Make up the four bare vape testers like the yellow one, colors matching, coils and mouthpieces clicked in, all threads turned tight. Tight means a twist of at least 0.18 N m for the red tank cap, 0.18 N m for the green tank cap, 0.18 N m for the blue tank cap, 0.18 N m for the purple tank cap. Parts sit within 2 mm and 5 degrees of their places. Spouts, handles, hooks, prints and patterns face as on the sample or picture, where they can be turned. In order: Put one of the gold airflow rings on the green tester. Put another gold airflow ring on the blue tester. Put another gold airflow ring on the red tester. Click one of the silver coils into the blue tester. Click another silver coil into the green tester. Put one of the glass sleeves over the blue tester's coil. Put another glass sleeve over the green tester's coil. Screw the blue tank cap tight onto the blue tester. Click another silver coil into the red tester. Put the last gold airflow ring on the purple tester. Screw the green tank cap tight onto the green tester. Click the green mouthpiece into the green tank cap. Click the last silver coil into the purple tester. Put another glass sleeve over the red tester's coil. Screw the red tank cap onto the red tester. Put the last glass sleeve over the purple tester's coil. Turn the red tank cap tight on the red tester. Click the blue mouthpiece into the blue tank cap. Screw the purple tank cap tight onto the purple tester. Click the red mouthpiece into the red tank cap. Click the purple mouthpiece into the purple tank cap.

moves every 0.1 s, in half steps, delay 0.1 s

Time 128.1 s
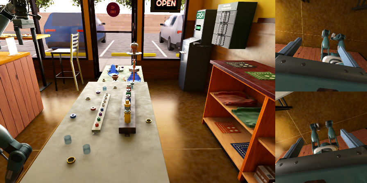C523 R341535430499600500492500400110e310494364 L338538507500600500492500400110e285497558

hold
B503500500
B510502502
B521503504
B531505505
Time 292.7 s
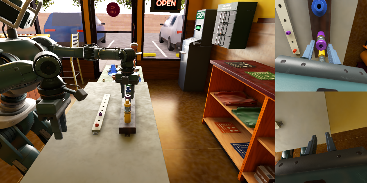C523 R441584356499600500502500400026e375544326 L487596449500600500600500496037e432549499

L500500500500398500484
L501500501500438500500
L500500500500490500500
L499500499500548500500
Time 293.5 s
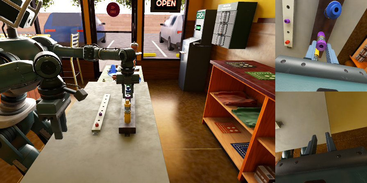C523 R441584356499600500502500400026e374544326 L487595449500600500599500490028e432548499

L500500500500610500500
L500500500500610500500
L501500499500608500500
L501500499500608500500e499494499
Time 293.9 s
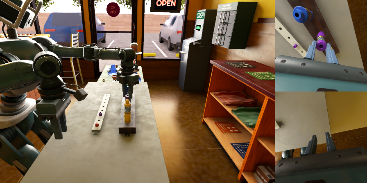C523 R441584356499600500502500400026e374544326 L487596449500600500560499420028e432549500

L501500499500608500500
L501500499500608500500
L501500499500610500500
L501500499500610500500
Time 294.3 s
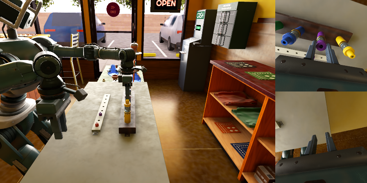C523 R441584356499600500502500400026e375544326 L487596449500600499484499401028e432548500

L501500499500608500500e500492497
L500500497501608499500
L502500496501610499500
L502500496501610499500
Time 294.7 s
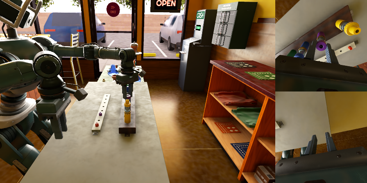C523 R441584356499600500502500400026e374544326 L487596449500600499417499444028e432548500

L502500496501610499500
L500500497501608499500
L500500497500608500500
Re501500501 L500500497500610500500e499494499
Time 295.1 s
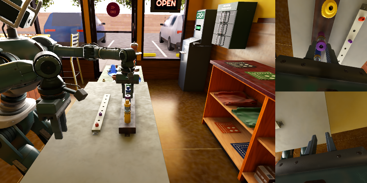C523 R441584356499600500502500400026e374544326 L487596449500600500402500521028e432548499

L499500496500610500500
L499500496500608500500
L499500496500610500500
L499500496500610500500
